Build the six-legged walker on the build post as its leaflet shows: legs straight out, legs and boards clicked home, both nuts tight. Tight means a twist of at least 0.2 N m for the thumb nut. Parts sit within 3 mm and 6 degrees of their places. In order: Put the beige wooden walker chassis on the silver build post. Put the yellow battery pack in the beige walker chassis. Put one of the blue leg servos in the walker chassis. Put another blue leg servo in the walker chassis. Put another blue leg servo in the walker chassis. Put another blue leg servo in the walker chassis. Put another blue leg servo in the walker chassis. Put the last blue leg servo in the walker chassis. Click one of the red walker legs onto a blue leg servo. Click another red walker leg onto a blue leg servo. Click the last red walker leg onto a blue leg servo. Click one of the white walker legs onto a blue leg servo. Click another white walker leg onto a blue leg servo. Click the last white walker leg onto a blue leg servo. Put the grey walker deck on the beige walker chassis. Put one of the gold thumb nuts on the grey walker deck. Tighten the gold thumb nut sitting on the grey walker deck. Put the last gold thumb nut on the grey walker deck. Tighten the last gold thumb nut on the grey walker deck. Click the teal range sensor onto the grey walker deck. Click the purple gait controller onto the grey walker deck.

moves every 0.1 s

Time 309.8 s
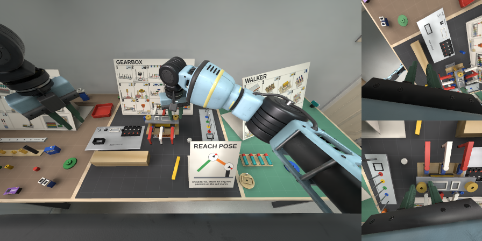C549 R492600341499600500402499478033e557556300 L416574309500600500560500580024e362539258 E500549

R500500500500447500500
R500500500500447500500
R500500501500447500500
R500500500500447499500e502493501
R500500500501447500500
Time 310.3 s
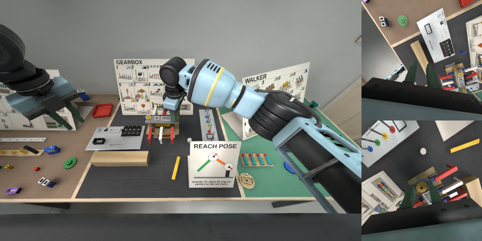C549 R492600341499600500477499403033e558554300 L416574309500600500560500580024e362539258 E500549

R500499500501448500500
R500499500500448499500
R500500500500447499500
R500500500500447500500e502495500
R500500500500447500500
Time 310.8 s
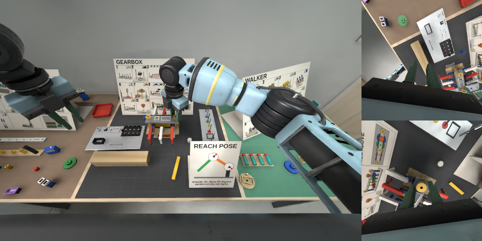C549 R492600341499600500570501428033e558552301 L416573309500600500560500580024e362539258 E500549

R500500500500447500500
R500501500500447500500
R500500501501447500500
R500500500501447499500e500494501
R500500500500460499500
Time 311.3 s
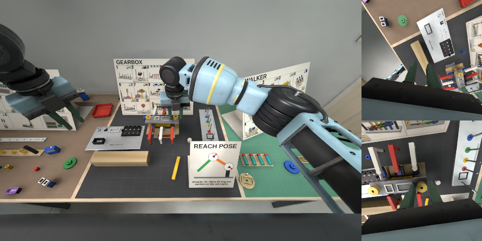C549 R492600341499600500598501522033e559550301 L416574309500600500560500580024e362540258 E500549

R500499500500481500500
R500500500
hold
hold
R500500500500500500480
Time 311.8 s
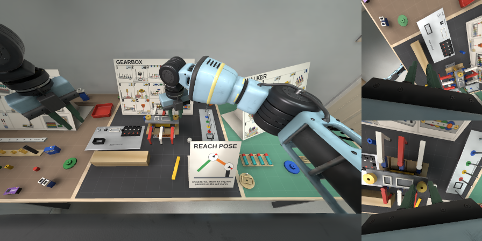C549 R492600341499600500593501538033e559550301 L416574309500600500560500580024e362539258 E500549

hold
hold
hold
R500500500500512500500
R500500500500534500500
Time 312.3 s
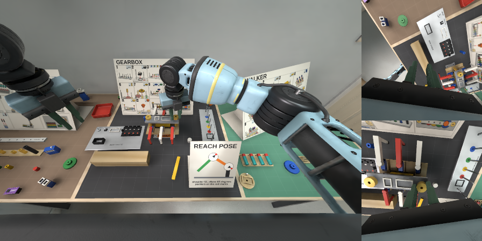C549 R492600341499600500597501524023e559550301 L416574309500600500560500580024e362539258 E500549

R500500500500548501500
R500500500500552501500e500501500
R500500500500553501500
R500500500500553501500
R500500500500553501500
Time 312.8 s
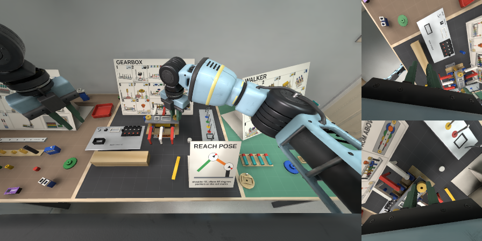C549 R492601341499600500573501431023e558552301 L416574309500600500560500580024e362540258 E500549

R500500500500553501500e500501500
R500500500500553501500
R500500500500553501500
R500500500500553501500
R500500500500553501500e501502500
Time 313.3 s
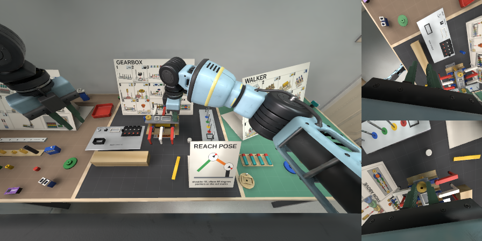C549 R492601341499600500480500402023e558554300 L416574309500600500560500580024e362540258 E500549

R500500500500553501500
R500500500500553501500
R500500500500553501500
R500500500500553501500
R500500500500552500500e500503499
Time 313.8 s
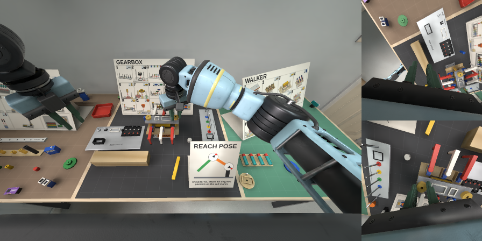C549 R492601341499600500406499465023e557556300 L416574309500600500560500580024e362540258 E500549

R500500500500552500500
R500500500500553500500
R500500500500553500500e499504499
R500500500500553500500
R500499499500553500500
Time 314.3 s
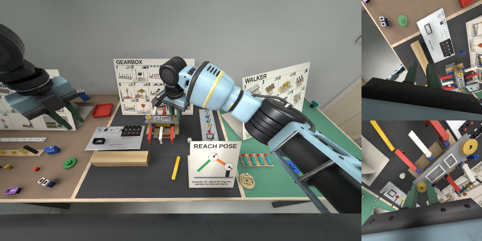C549 R492600341499600500420500560023e556558299 L416574309500600500560500580024e362539258 E500549

R500499499500553500500
R500500499500553500500e500505498
R500500499500553501500
R500500499500553500500
R499499500500541500500
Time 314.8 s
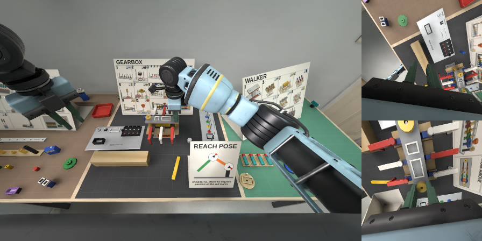C549 R492600341499600500507500600023e555562298 L416574309500600500560500580024e362539258 E500549

R500500500500519500500
hold
hold
R500499499500500500515
R500499499500500500510
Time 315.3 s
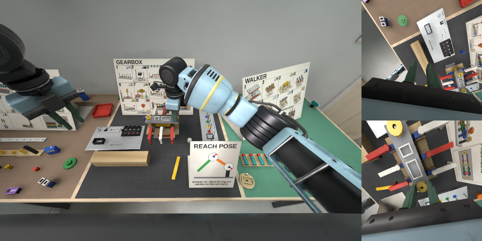C549 R492600341499600500516500599032e555563298 L416574309500600500560500580024e362540258 E500549

hold
R500500500
R500500501500496500500
R500500501500478500500
R500500500500458500500e504492502
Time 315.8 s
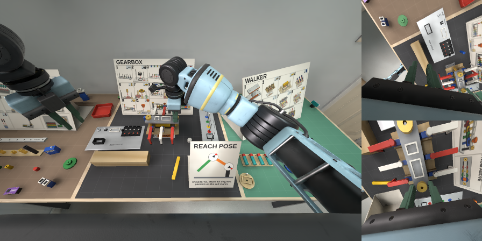C549 R492600341499600500492500600033e555563298 L416574309500600500560500580024e362540258 E500549

R500500500500449500500
R500500500500447500500
R500501500500447500500
R500500500500447499500
R500500500500447499500e502491502
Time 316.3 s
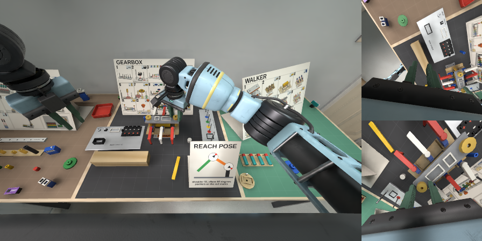C549 R492601341499600500411499546033e556559299 L416574309500600500560500580024e362540258 E500549

R500500500500447500500
R500499500500448500500
R500500500500448500500
R500500500500447500500
R500500500500447499500e502492501
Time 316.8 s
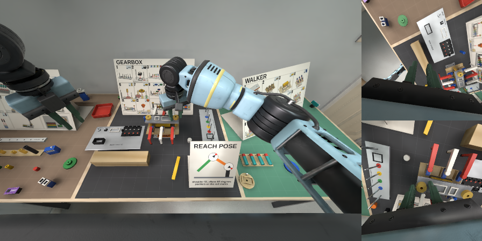C549 R492601341499600500413499450033e558556300 L416574309500600500560500580024e362539258 E500549

R500500500500447499500
R500500501500447500500
R500500501500447500500
R501499500501447500500
R500500500500448500500
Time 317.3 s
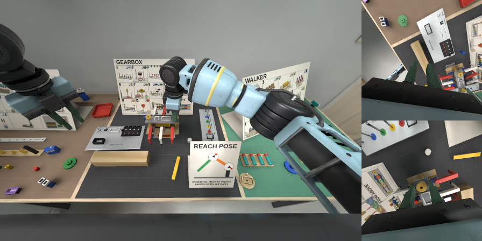C549 R492600341499600500497500400033e558554300 L416574309500600500560500580024e362539258 E500549

R500500500500448499500e500493501
R500500500500447499500
R500500500500447500500
R500500500500447500500
R500500500501447500500
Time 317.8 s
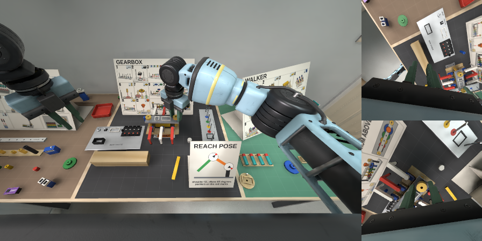C549 R492600341499600500583501444033e558552301 L416573309500600500560500580024e362539258 E500549

R500500500501447500500e501495501
R500500500500447499500
R500499500500447499500
R500500500500451500500
R500500500500470500500
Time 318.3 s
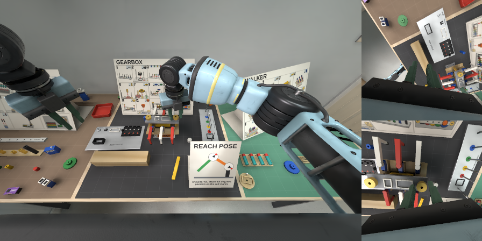C549 R492600341499600500594501534033e559550301 L416574309500600500560500580024e362540258 E500549

R500500500500490500500
hold
hold
R500500500500500500480
hold
hold
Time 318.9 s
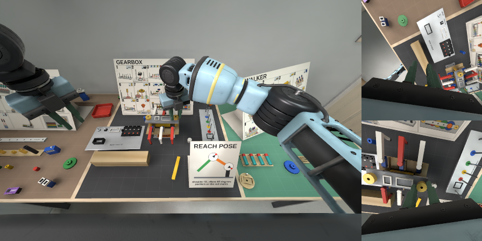C549 R492600341499600500593501538025e559550301 L416574309500600500560500580024e362539258 E500549

hold
R500500500500512500500
R500500500500534500500e500499500
R500500500500548501500
R500500500500552501500
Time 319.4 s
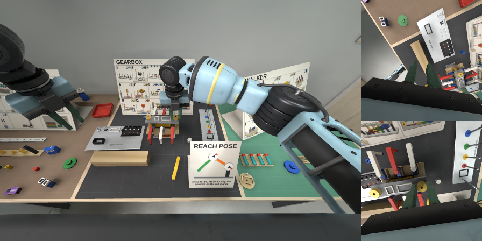C549 R492600341499600500600501505024e559550301 L416574309500600500560500580024e362540258 E500549

R500500500500553501500e500502500
R500500500500553501500
R500500500500553501500
R500500500500553501500
R500500500500553500500e500501500
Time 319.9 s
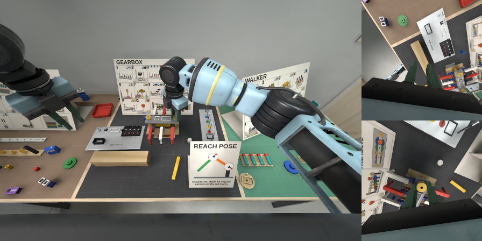C549 R492600341499600500549501413024e558553301 L416574309500600500560500580024e362540258 E500549

R500500500500553500500
R500500500500553500500
R500500500500553501500
R500500500500553501500e501503499
R500500500500553500500
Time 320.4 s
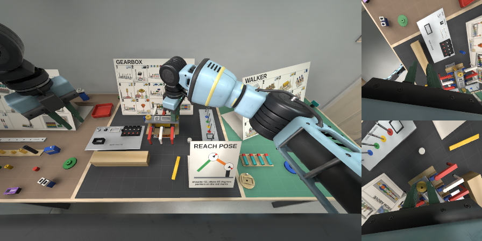C549 R492600341499600500461500408024e558554300 L416573309500600500560500580024e362539258 E500549

R500500500500553500500
R500500500500553501500
R500500499500552501500e499503500
R500500499500552501500
R500500499499553501500
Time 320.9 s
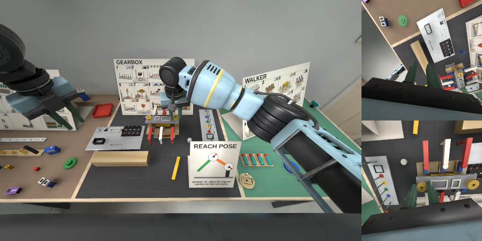C549 R493601341499600501400499494024e557557300 L416574309500600500560500580024e362540258 E500549

R499500499499553501500e498505499
R499500500500553501500
R499500500500553501500
R500500500500553501500e499505499
R500500499500553501500
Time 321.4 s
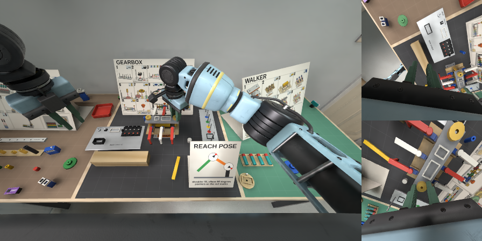C549 R492601341499600500442499582024e556560299 L416574309500600500560500580024e362540258 E500549

R500500499500553500500
R500500500500553500500
R500500500500541500500e498504499
R500500499500519500500
hold
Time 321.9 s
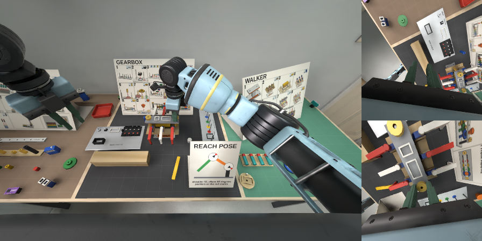C549 R492600341499600500516500599024e555562299 L416574309500600500560500580024e362540258 E500549

hold
R500500500500500500514
R500500500500500500509
hold
hold
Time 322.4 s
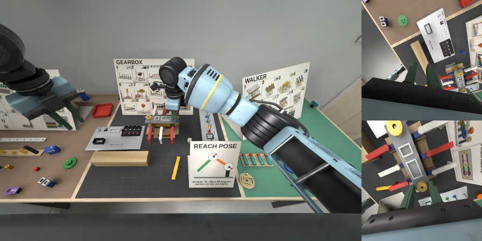C549 R492600341499600500516500599033e555563299 L416574309500600500560500580024e362540258 E500549

R500500500500496500500
R500500500500477500500
R500500500500458500500
R500500500500449500500
R500500500500447500500e503491503
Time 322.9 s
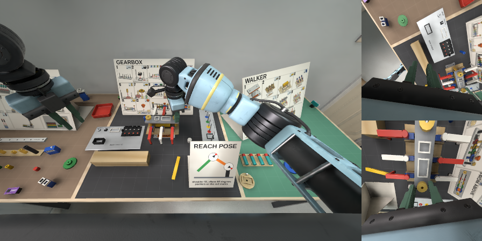C549 R492601341499600500463499593033e556561299 L416574309500600500560500580024e362540258 E500549

R500499500500447500500
R500499500500447499500
R500500500500447499500
R500500500500448500500
R500500500500448500500e503493501
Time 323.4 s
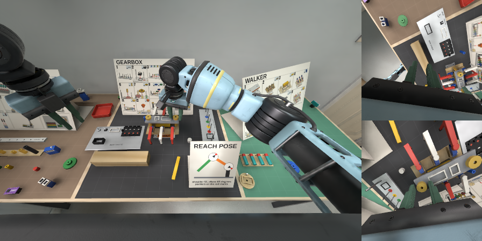C549 R492600341499600500402499518033e557558300 L416574309500600500560500580024e362539258 E500549

R500500500500447500500
R500500501500447500500
R500500500500447499500
R500500500500447499500
R500500500500447500500e502493501
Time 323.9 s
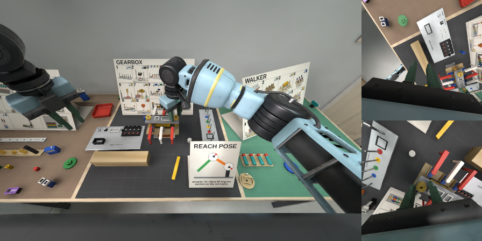C549 R492600341499600500426499433033e557555300 L416574309500600500560500580024e362540258 E500549

R500500500500448500500
R501499501501448500500
R500500500500447500500
R500500500500447499500
R500500500501447499500
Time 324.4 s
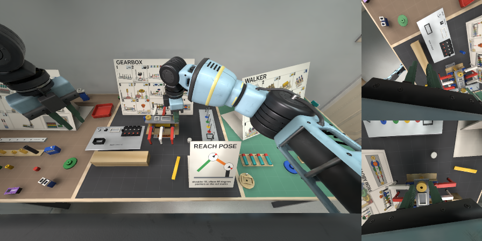C549 R492600341499600500517500401033e558553301 L416574309500600500560500580024e362540258 E500549

R500500500500447500500e502494501
R500500500500447500500
R500500500500447500500
R500500500500447500500
R500500500500448500500
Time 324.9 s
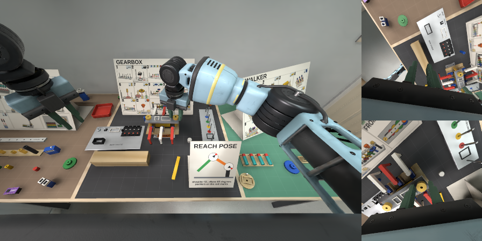C549 R492600341499600500596501472033e559551301 L416573309500600500560500580024e362539258 E500549

R500500500501448499500e501495500
R500500500501451499500
R500499500500469500500
R500500500
hold
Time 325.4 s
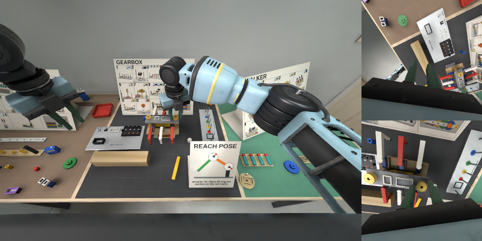C549 R492600341499600500593501538033e559550301 L416574309500600500560500580024e362540258 E500549

R500500500500500500500
hold
R500500500500500500480
hold
hold
hold
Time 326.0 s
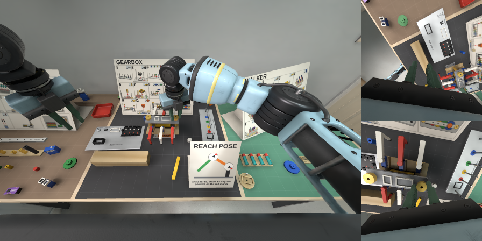C549 R492600341499600500593501538025e559550301 L416574309500600500560500580024e362540258 E500549

R500500500500504500500
R500500500500523500500
R500500500500543500500
R500500500500551501500e499500501
R500500500500552501500
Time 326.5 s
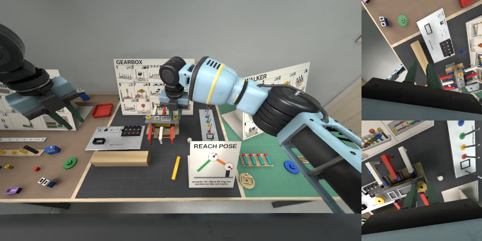C549 R492600341499600500599501485025e559550301 L416574309500600500560500580024e362540258 E500549

R500500500500553501500
R500500500500553501500
R500500500500553501500e501501500
R500500500500553501500
R500500500500553500500
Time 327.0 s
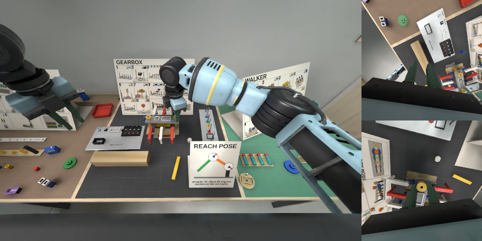C549 R492600341499600500540501408025e559552301 L416574309500600500560500580024e362540258 E500549

R500500500500553500500
R500500500500553501500e500503500
R500500500500553501500
R500500500500552501500
R500500500500552501500
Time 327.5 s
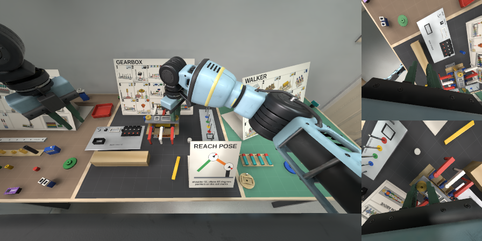C549 R492600341499600500436500423025e558554300 L416574309500600500560500580024e362540258 E500549

R500500500500553501500e499502500
R500500500499553501500
R500500499499553501500
R500500499500553500500
R500500499500553500500e499505499
